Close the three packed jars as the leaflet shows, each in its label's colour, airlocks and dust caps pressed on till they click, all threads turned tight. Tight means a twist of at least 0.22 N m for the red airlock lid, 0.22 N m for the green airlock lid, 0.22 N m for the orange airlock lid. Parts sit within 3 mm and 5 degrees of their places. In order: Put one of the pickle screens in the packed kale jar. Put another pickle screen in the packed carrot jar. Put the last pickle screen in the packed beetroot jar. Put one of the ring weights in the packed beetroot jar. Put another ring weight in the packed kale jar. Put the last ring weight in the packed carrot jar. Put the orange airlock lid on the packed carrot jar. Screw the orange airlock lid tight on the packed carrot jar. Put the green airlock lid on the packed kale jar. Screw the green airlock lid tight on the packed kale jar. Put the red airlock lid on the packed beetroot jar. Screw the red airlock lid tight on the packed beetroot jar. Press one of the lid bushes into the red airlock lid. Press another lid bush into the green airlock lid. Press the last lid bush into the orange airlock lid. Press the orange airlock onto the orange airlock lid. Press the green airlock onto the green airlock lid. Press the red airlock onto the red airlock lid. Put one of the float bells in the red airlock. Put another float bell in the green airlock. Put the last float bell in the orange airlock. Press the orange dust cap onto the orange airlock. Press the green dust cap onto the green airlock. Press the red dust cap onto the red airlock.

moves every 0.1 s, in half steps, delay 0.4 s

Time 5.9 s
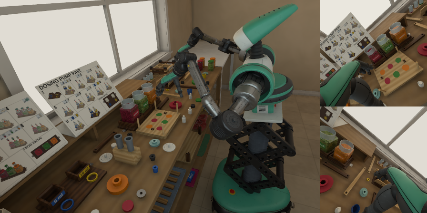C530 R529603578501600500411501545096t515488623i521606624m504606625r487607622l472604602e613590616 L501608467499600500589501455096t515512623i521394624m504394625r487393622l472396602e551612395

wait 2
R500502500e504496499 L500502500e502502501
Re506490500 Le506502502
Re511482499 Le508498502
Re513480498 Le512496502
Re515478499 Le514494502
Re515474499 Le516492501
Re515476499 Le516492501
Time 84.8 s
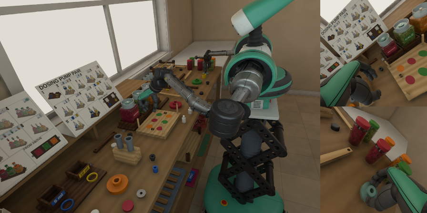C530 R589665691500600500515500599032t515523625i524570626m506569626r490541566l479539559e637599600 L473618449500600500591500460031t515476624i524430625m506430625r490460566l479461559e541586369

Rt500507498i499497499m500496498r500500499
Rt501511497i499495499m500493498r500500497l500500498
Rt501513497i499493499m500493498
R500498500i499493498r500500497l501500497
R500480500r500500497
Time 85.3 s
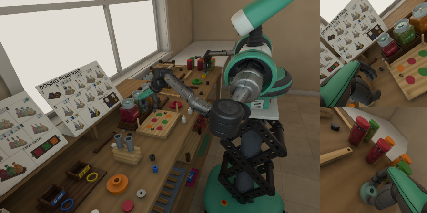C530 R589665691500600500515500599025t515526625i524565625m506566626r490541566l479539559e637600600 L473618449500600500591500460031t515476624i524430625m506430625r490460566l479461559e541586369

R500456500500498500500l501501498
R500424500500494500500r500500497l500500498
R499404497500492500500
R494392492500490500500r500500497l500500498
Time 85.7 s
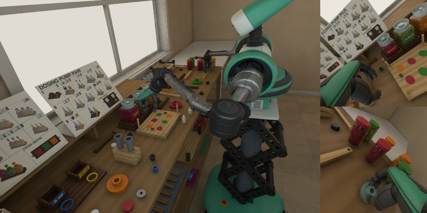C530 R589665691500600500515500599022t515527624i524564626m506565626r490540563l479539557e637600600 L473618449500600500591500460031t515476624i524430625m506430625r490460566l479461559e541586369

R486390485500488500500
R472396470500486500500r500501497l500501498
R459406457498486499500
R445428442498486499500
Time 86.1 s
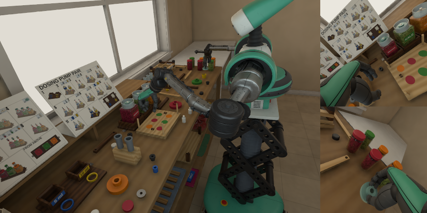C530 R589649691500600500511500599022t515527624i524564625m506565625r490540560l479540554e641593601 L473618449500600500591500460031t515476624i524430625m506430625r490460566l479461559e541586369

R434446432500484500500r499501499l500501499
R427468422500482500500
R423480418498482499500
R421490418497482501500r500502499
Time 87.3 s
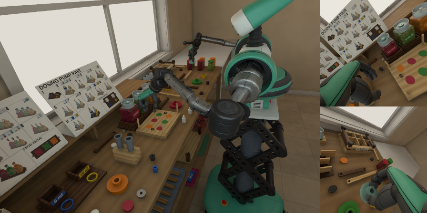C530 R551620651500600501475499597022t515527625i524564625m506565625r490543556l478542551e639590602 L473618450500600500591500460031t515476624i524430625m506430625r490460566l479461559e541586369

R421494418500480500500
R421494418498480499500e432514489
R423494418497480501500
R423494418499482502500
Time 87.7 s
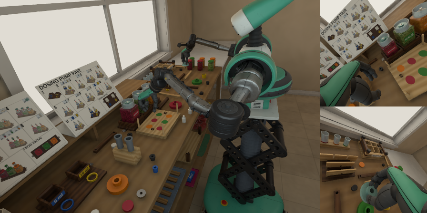C530 R535620634500600500462500592022t515527625i524564625m506565625r490543556l478542551e627597601 L473618450500600500591500460031t515476624i524430625m506430625r490460566l479461559e541586369

R423494418500482500500
R421494418500482500500
R421494418500484500500
R421494418500484500500
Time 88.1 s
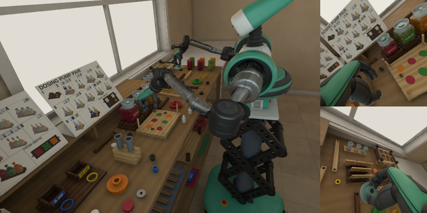C530 R518618616500600500449500586022t515527625i524564625m506565625r490543556l478542551e613601599 L473618449500600500591500460031t515476624i524430625m506430625r490460566l479461559e541586369

R421492418499484502500
R423494418499486502500e431488459
R423494418499488502500e434482458
R423492418499488502500
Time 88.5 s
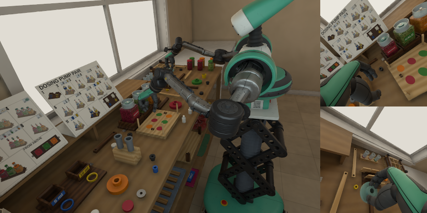C530 R502617599501600500439501579022t515527625i524564625m506565625r490543556l478542551e597603593 L473618449500600500591500460031t515476624i524430625m506430625r490460566l479461559e541586369

R421494418500488500500
R421492418
R423492418501496503500
R430492425
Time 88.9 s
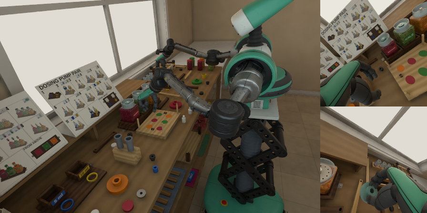C530 R486616582501600500431501573022t515527625i524564625m506565625r490543556l478542551e582600584 L473618449500600500591500460031t515476624i524430625m506430625r490460566l479461559e541586369

R439494434
R451496449
R464496463t502513497
R479496481
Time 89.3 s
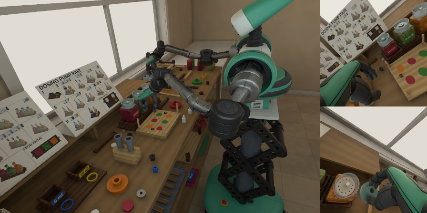C530 R470615565501600500428501569022t515527625i524564625m506565625r490543556l478542551e568595570 L473619449500600500591500460031t515476624i524430625m506430625r490460566l479461559e541586369

R494498494
hold
hold
hold
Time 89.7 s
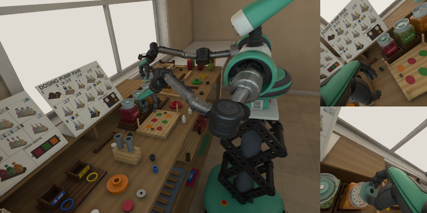C530 R460614554501600500428500569022t516527625i524564625m506565625r490543556l478542551e559589557 L473619449500600500591500460031t515476624i524430625m506430625r490460566l479461559e541586369

hold
R500514500499500497500
R499530502499500496500
R501538504
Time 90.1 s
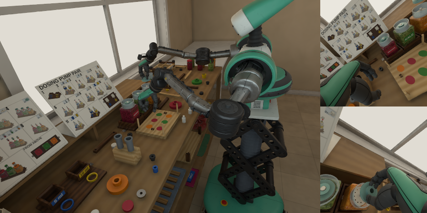C530 R460614554500600500428500569022t516527625i524564625m506565625r490543556l478542551e559589556 L473618450500600500591500460031t515476624i524430625m506430625r490460566l479461559e541586369

R502536507
R503528505
R502518501
R501512498
R501512498
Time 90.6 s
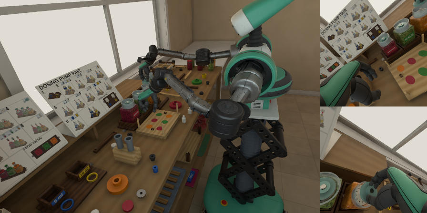C530 R460619555502600500428502569022t516527625i524564625m506565625r490543556l478542551e559590555 L473618449500600500591500460031t515476624i524430625m506430625r490460566l479461559e541586369

R500512500
R500514500
R500514500t500513497
R502512501
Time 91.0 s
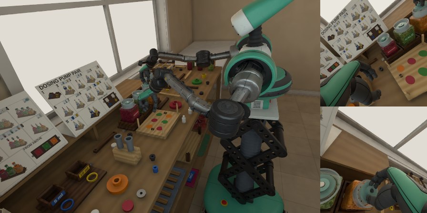C530 R460624555502600500428502569022t516527625i524564625m506565625r490543556l478542551e560593556 L473618449500600500591500460031t515476624i524430625m506430625r490460566l479461559e541586369

R502506501
hold
hold
R500498500t500509498i499496499m500496499
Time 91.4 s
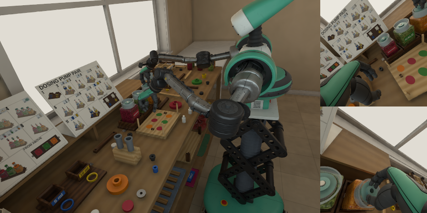C530 R460627555502600500428501569022t516527625i524564625m506565625r490543556l478542551e560595556 L473618449500600500591500460031t515476624i524430625m506430625r490460566l479461559e541586369

Rt500503500i500499500m500499500
Rt500499500i500501500m500501500
Rt500499500i500501500
Rt500498500i500502500m500502500
Rt500498500i500502500m500502500
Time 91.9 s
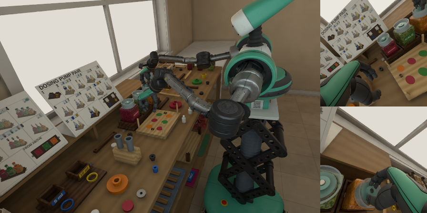C530 R460628555502600500428502569023t516527625i524564625m506565626r490543556l478542551e560595556 L473618449500600500591500460031t515476624i524430625m506430625r490460566l479461559e541586369

Ri500504500m500504500r500499502l500499502
Rr500498506l500499503
Rr500498504l501497504
Rr500498506l501499505
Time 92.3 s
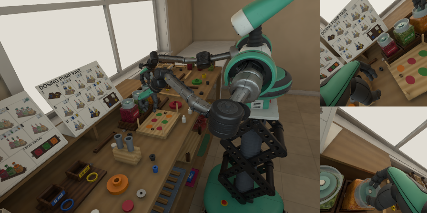C530 R460628555502600500428501569026t516525625i524566626m506566626r490543556l478542551e560595556 L473618449500600500591500460031t515476624i524430625m506430625r490460566l479461559e541586369

R502496501r500499505 L499500497t500503500i500497500m500497500
R504482501i499500500r500499505l500500503 L490502480t500509500i500491500m500491500
R511468506r500500502e503486516 L479504460t500514500i500486500m500486500
R534464517498498499500r500500501l500500502 L468506437t500512500
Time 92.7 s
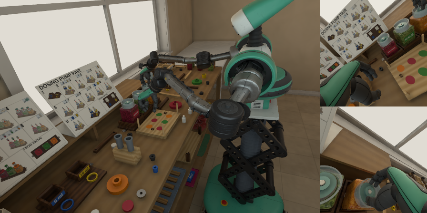C530 R460628555502600500428501569031t516523625i524570626m506570626r490541560l478540554e560595556 L473618449500600500591500460031t515476624i524430625m506430625r490460566l479461559e541586369

R563470533500496500500 L459510419
R582482545500494500500 L455510412
R591488550500494500500 L453508411i500499500
R593494551498494499500 L451510411
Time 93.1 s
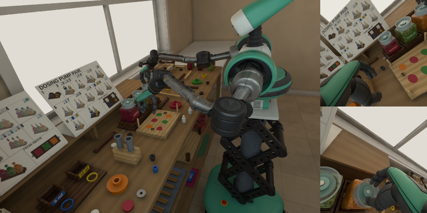C530 R461624556502600500428501569032t516523625i524570626m506570626r490540565l478539558e560594557 L471619445500600500591500460047t515484624i524422625m507422625r490460566l479461559e543582367

R593496549498492499500 L450512408
R594498547499492497500 L450512406
R595498550501492498500e587514562 L452512409
R595500550501492498500e592506559 L451512411
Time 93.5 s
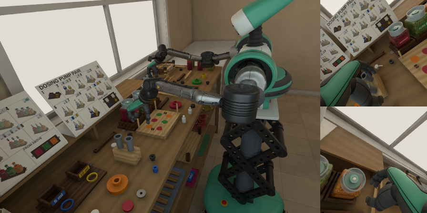C530 R476620564501600500425500566032t516523625i523570626m506570626r490540566l478539560e571600573 L462621428500600500591500459060t515491624i524416625m507416625r490460566l479461559e550570364

R595500550498492499500 L451516411
R595498550498492499500 L452526413
R593498551499492497500 L456538416499498502500
R593498549499494497500 L461556426
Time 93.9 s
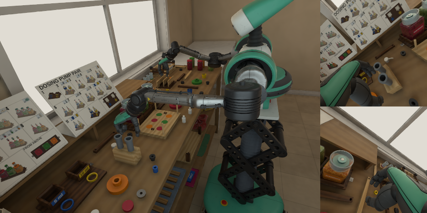C530 R495619574500600500422500562032t516523625i523570626m506570626r490540566l478539560e588605587 L452624409500600500591500459061t515491624i524415625m507416625r490460566l479461559e550570364

R592498548500496500500 L467568439
R584498546500496500500 L476576458
R575498541 L485572476
R559498532 L493562489
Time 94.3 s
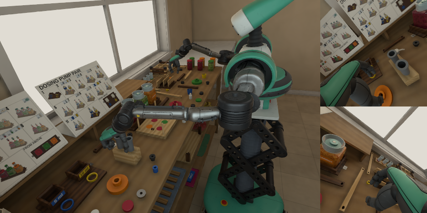C530 R515619584500600500418500558032t516523625i523570626m506570626r490540566l478539560e609605596 L442629390501600500591500460061t515491624i524415625m507416625r490460566l479461559e546578365

R545498523 L497548497
R525498512 L498528499
hold
hold
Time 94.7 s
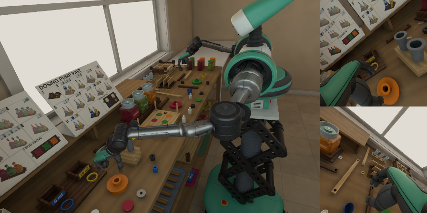C530 R532619594500600500417500556032t516523625i523570626m506570626r490540566l478539560e632598601 L437644380501600501592500460061t515491624i524415625m507416625r490460566l479461559e541589369

hold
hold
R500500500
hold
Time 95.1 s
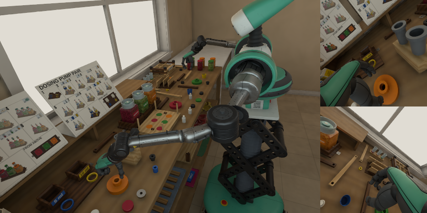C530 R539619597500600500417500556032t516523625i523570626m506570626r490540566l478539560e640591601 L437651380500600500592500460061t515491624i524415625m507416625r490460566l479461559e540592370

hold
L504512501500502500500t500495500i500505500m500505500
L506528500
L504540499t500495500i500505500m500505500
L502542501t500496500i500505500m500505500
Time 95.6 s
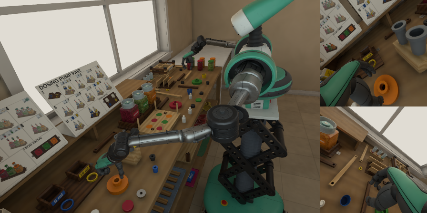C530 R538619597500600499417501556032t516523625i523570626m506570626r490540566l478539560e640591601 L437651380500600500592500460061t515491624i524415625m507416625r490460566l479461559e540592370

L502538501t500496500i500505500m500505500
L500526500t500496500i500505500m500505500
L500512500t500496500i500505500m500505500
Lt500496500i500505500m500505500
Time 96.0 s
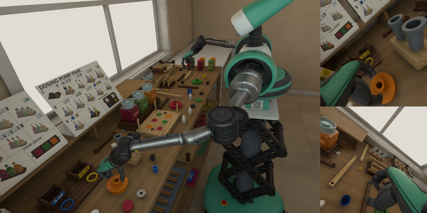C530 R538619597500600499417501556032t516523625i523570626m506570626r490540566l478539560e640591601 L437657380500600500591500459051t515486624i524420625m506421625r490460566l479461559e541593370

Lt500496500i500505500m500505500
Lt500496500i500505500m500505500
Lt500496500i500505500m500505500
Lt500501500i500502500m500502500
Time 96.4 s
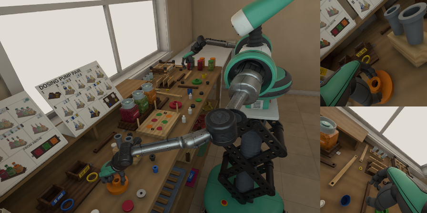C530 R538619597500600499417501556032t516523625i523570626m506570626r490540566l478539560e640591601 L438662380500600500591500459040t515482624i524427625m506427625r490460566l479461559e540596372

L500500500t501491498i499503499m500503499r500500499
Lt501482496i499506498m500506497r500500497l500499498
Lt502475493i499510497m499509496l501500497
Lt502477494m499510496r500500497l501500497
L500488500502498501500i499512497m499511496r500500497l501499498
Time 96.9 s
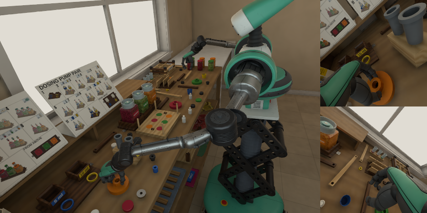C530 R538619597500600499417501556032t516523625i523570626m506570626r490540566l478539560e640591601 L438662380500600500591500459033t515480625i524432626m506432626r490460566l479461559e540596372

L500470500502492501500i498512497r500500497l500500498
L503448499500478500500t502478494r500500497l500500498
L503428499498458499500i498511497r500500497l500500498
L504420501500444500500
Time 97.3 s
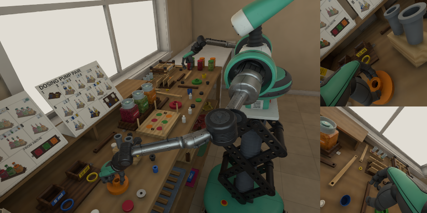C530 R538619597500600499417501556032t516523625i523570626m506570626r490540566l478539560e640591601 L438662380500600500591500459030t515477624i524432625m506432625r490460563l479461557e540596372

L502422507500436500500r500499498l500499498
L503430511501434498500
L501434515501434498500
L505438518500434500500r499499499l500499499
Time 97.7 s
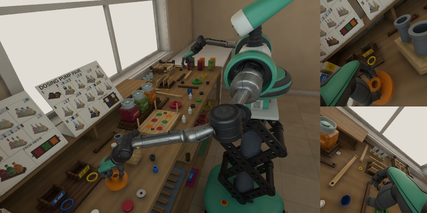C530 R538619597500600500417501556032t516523625i523570626m506570626r490540566l478539560e640591601 L438652380500600500597500474030t515477624i524432625m505432625r491460559l479461554e543588368

L507440523500432500500
L507442530500432500500
L509448539501434498500r500499499l500499499e451548541
L510450547501434498500
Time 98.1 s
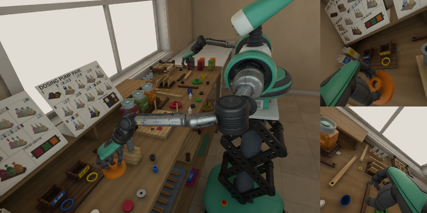C530 R538619597500600499417501556032t516523625i523570626m506570626r490540566l478539560e640591601 L438637382500600500598500520030t515477624i524432625m505432625r491459558l479460552e545582366

L512452554499434497500
L516458562499440497500
L516466566501452498500
L516472566501462498500e457482547
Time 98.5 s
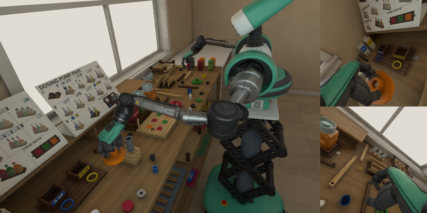C530 R538619597500600500417500556032t516523625i523570626m506570626r490540566l478539560e640592601 L440625387499600501577500563030t515477624i524432625m505432625r490459557l478459551e539589371

L516478560501476498500e472452522
L516480549499490497500e482446509
L512492529e493468502
L505496512
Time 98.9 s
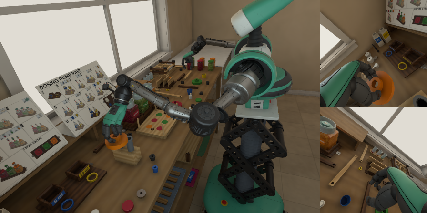C530 R538619597500600500417501556032t516523625i523570626m506570626r490540566l478539560e640592601 L443616399498600500545500590030t515477624i524432625m505432625r490458556l478458551e527595384

hold
hold
hold
B501495493
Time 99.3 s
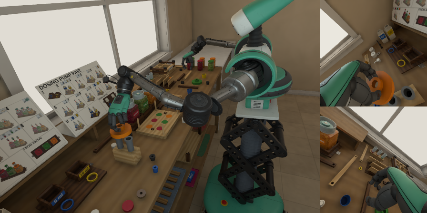C530 R538619597500600499417501556032t516523625i523570626m506570626r490540566l478539560e640591601 L445613410499600499535501594030t515477624i524432625m505432625r490458556l478458551e523586387

B503487481
L503498505500500500500t501478494m501510497r500499499 B506477466
B508468452
B509459440
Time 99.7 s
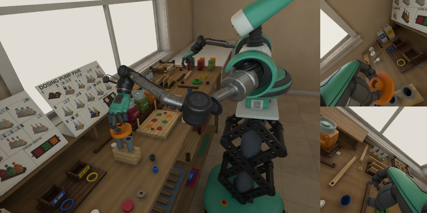C530 R538619597500600499417501556032t516523625i523570626m506570626r490540566l478539560e640591601 L445613410499600500535500594030t515477624i524432625m505432625r490458556l478458551e523586387

B509453431
B510450426
B510449424
B510450426
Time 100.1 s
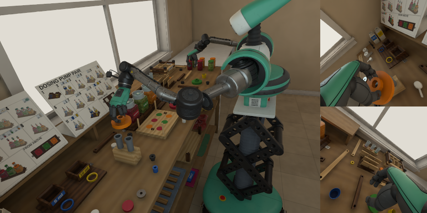C530 R551619611500600500422500563032t516523625i523570626m506570626r490540566l478539560e653591607 L441613433500600501543499590030t514477624i524432625m507432625r490457556l478458551e517586404

B509453431
B508459439
B507467450
L498500493 B506476463
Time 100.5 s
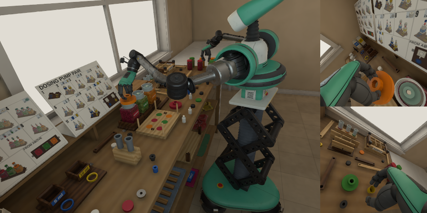C530 R585619641500600499437501578032t516523625i523570626m506570626r490540566l478539560e684591615 L442613490500600500561500579030t514477624i524432625m507432625r490457555l478458551e509586445

B504486479
hold
hold
Lt503478494i498512497m499511496
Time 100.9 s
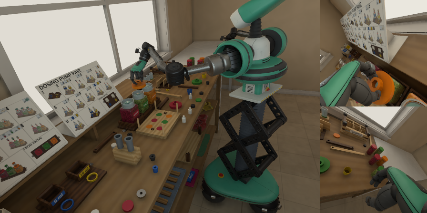C530 R620619661500600499452501588032t516523625i523570626m506570626r490540566l478539560e712591617 L452612537499600500574501567030t514477624i524432625m507432625r490457555l478458551e509586480

hold
hold
L510496514500488500500e496470511
L513496519500476500500e495442523
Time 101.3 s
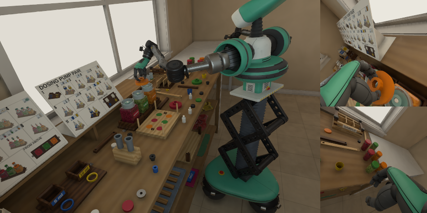C530 R627619663500600499455501589032t516523625i523570626m506570626r490540566l478539560e718591617 L454613546499600500576500565030t514477624i524432625m507432625r490457555l478458551e510586488

L511494518500468500500e497430528
L510496514500466500500e500438534
L510496514498466499500e502448539
Re500496500 L512494516498468499500e505452542
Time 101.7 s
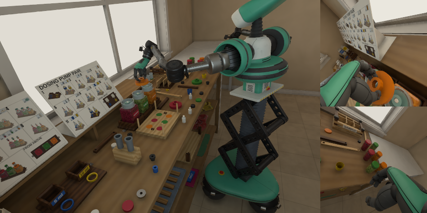C530 R627619663500600499455501589032t516523625i523570626m506570626r490540566l478539560e718591617 L455613547500600500575500567030t514477624i524432625m506432625r490457555l478458551e510584489

Re499500502 L512496516498468499500e507458544
Re499508502 L512494516500468500500e507460544
L514492521500472500500e511466545
L516492522501478498500e510474541
